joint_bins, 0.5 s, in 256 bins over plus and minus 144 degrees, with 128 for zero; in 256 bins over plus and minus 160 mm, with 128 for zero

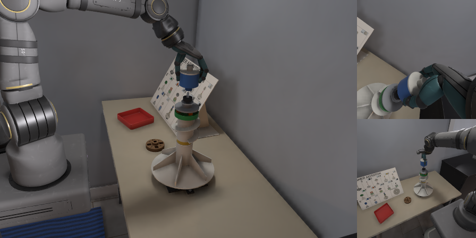R joints 64 -11 73 104 -8 46 30, 487 75 369, 0 0 -100, 97 -26 0, 49, tips 13 9 105, 17 71 105, 2 69 105. Torso joints 499. Base. Camera 193 -678 657, 30 83 -47, 95 -31 5

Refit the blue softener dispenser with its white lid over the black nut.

120 147 130 121 109 140 139 108 128 128 128 128 128 128 128 128 128 128 128 128 128
